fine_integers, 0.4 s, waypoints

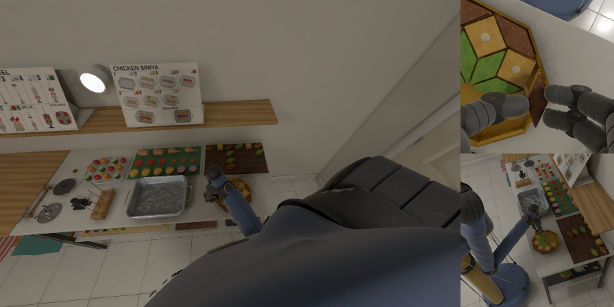R 478 -149 69, 0 0 -100, 10 99 0, 15, tips 0 -21 158, 15 17 160, -15 17 161. Base. Head -29 52. Camera 119 -40 950, 54 -30 -78, -48 -88 0
47838,-14907,6895,-1644,-31331,-73,1524,0,-2073,15841,1517,1673,16018,-1517,1729,16050,0,0,0,-5002,8996

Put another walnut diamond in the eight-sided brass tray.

47696,-14977,5158,-1506,-31327,-86,53,0,-1613,15575,1517,1407,15857,-1517,1251,15808,1,-3,-2,-4984,8998
